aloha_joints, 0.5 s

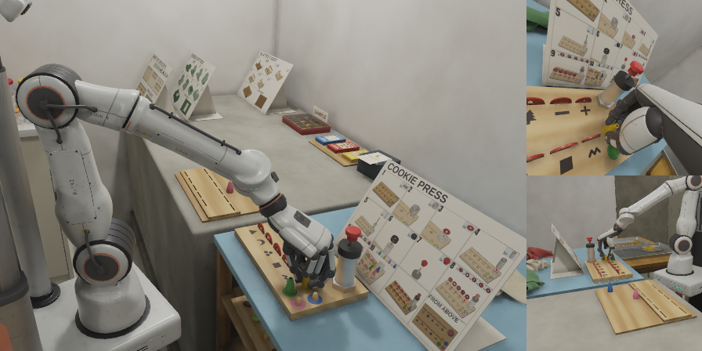R joints 30 -15 135 -50 36 51, 424 -279 874, 1 -6 -100, 50 -86 6, 11, tips 21 50 176, 34 81 178, 9 82 178, -15 61 79, -31 60 72. Torso joints 356. Base. Camera -196 -792 1520, 60 67 -44, 76 -65 6
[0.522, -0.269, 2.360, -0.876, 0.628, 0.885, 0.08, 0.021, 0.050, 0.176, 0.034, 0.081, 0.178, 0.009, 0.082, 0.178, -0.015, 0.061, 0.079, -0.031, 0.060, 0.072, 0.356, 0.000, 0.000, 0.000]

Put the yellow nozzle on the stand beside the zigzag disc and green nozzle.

[0.524, -0.263, 2.366, -0.885, 0.617, 0.901, 0.00, 0.021, 0.051, 0.176, 0.034, 0.080, 0.178, 0.009, 0.081, 0.178, -0.015, 0.061, 0.079, -0.030, 0.059, 0.072, 0.356, 0.000, 0.000, 0.000]
